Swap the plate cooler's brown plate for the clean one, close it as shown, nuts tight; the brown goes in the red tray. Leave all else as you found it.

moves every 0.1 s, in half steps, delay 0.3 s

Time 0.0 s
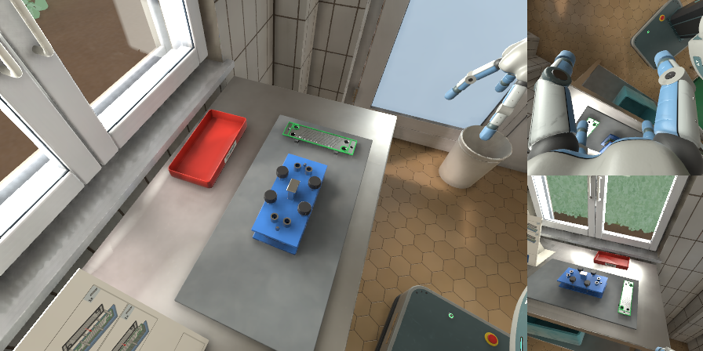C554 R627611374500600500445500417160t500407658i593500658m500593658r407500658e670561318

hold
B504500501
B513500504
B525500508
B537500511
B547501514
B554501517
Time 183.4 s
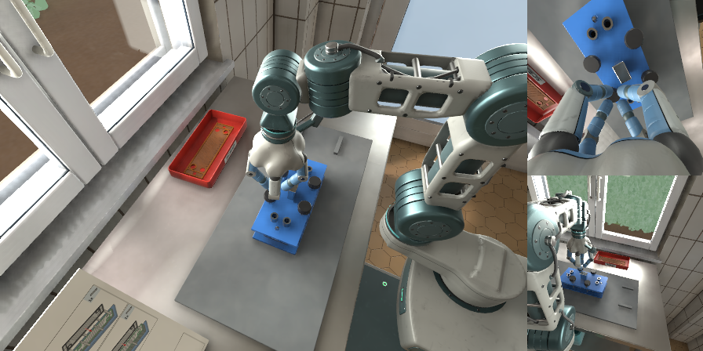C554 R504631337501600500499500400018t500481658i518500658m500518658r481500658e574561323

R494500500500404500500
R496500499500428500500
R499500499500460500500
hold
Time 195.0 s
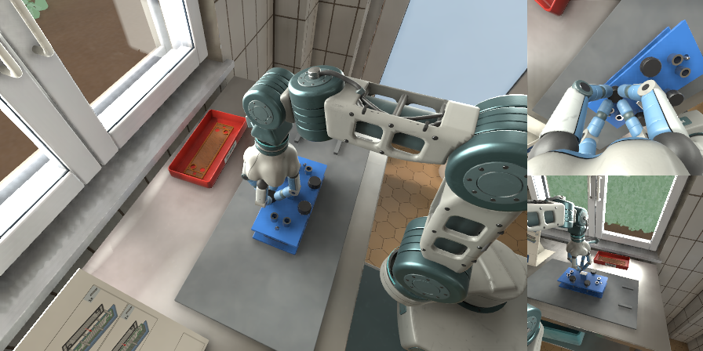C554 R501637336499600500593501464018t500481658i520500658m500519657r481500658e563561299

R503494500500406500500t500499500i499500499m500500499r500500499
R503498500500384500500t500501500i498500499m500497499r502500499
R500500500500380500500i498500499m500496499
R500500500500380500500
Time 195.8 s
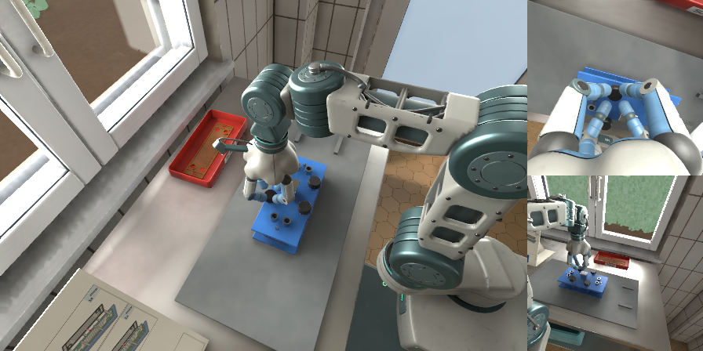C554 R501636336500600500572500570025t500478658i523500658m500522658r478500658e565561303

R499500501500380500500t500498501i502500501m500502501r497500501
R499500501500380500500t500498502i504500502m500504502r496500502
R500500500499380499500t500496503
R500500500499380499500
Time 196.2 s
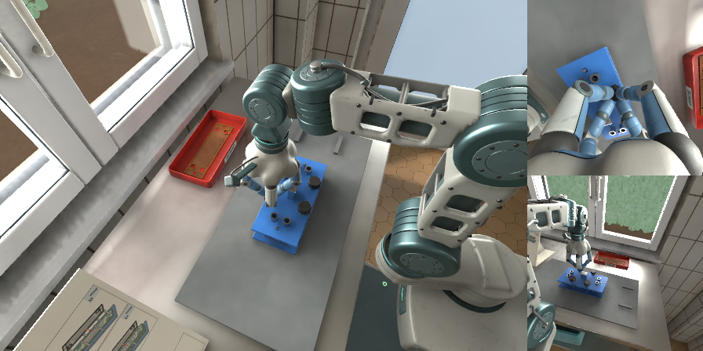C554 R501636336499600500478500598008t500485655i512500654m500512654r488500654e567561308

R500500500500380500500
R500500500500380500500
R500500500500380500500
R501502501500380500500
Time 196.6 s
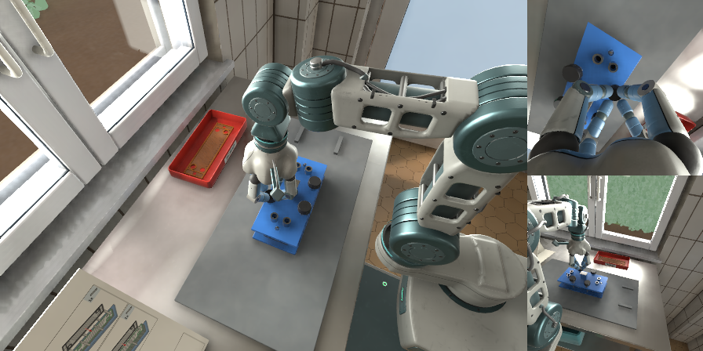C554 R501636336500600500416500554018t500481658i518500657m500518657r482500657e568561311

R501502501500380500500
R500500500500380500500
R500500500500380500500
R500500500500380500500
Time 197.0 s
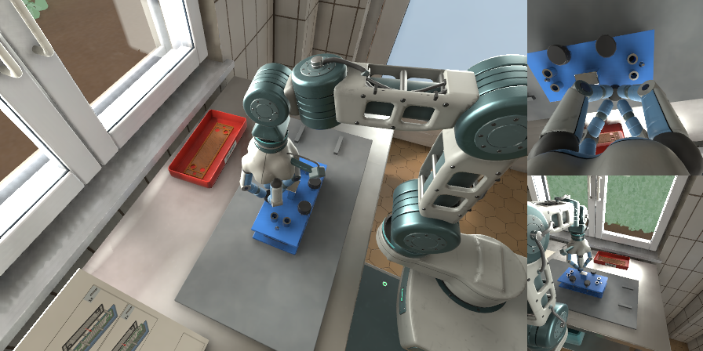C554 R501636336500600500410500457018t500481658i518500657m500518657r481500657e570561317

R500500500500380500500
R500500500500380500500
R500500500500378500500
R500500500500378500500
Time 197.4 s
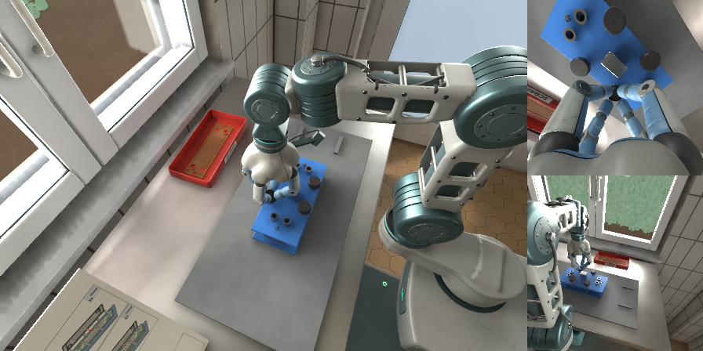C554 R501636336500600500478500403018t500481658i518500657m500518657r481500657e571561322

R500500500500380500500
R500500500500380500500
R500500500499388501500
R501500501499430501500
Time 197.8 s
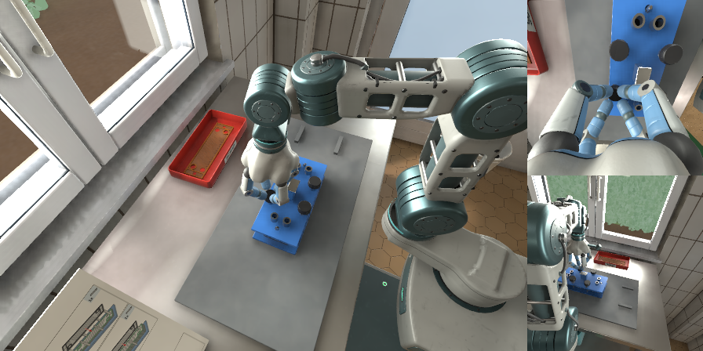C554 R501636336501600500554500416018t500481658i518500657m500518657r481500657e571561325

hold
R500500500500496500500
hold
hold
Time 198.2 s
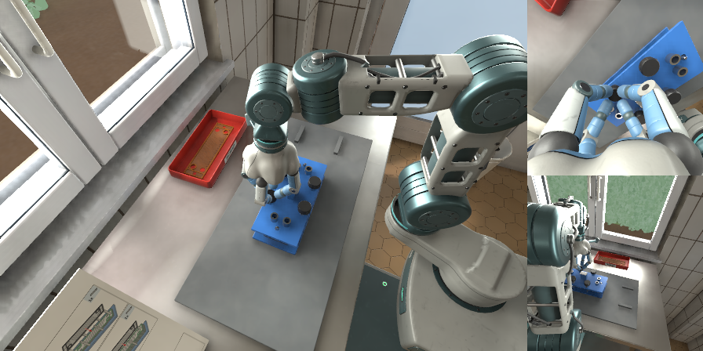C554 R501636336500600500594500465018t500481658i518500657m500518657r481500657e572561328

R500512500
R500522500500510500500
R500518500500550500500
R500516500500594500500
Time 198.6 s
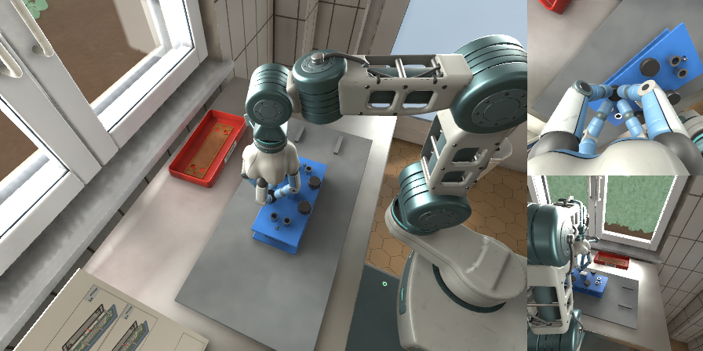C554 R501636336500600500594500466018t500481658i518500657m500518657r481500657e572561328

R500516500499618499500
R500516500499622499500m500501501r499500501
R500516500500622497500
R500516500500622497500i501500501
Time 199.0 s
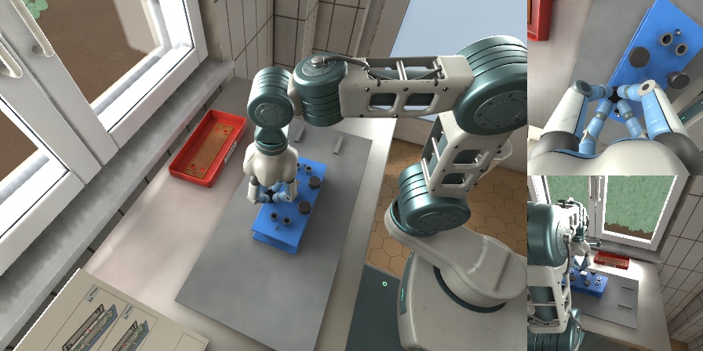C554 R501637336499600500569501427018t500481658i518500657m500518657r482500657e572561327

R500516500500622497500
R500516500499622499500
R499516501499624499500r499500502
R499516501500622497500i501500501
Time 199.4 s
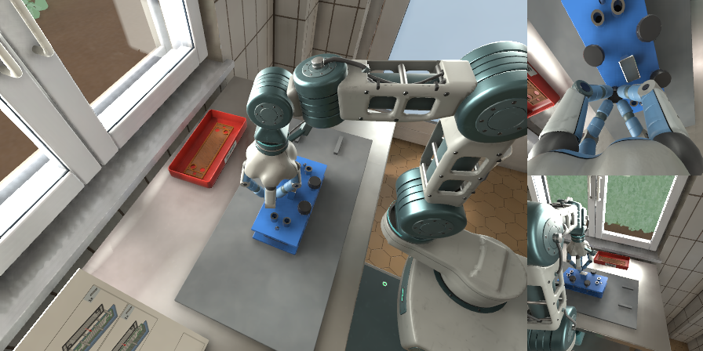C554 R501637336499600500486500401018t500481658i519500657m500518657r482500657e572561324

R500516500500622497500t500499500m500501502e488500472
R500516500499622499500e489500471
R500516500499622499500
R499518501499622499500m500502501r498500501
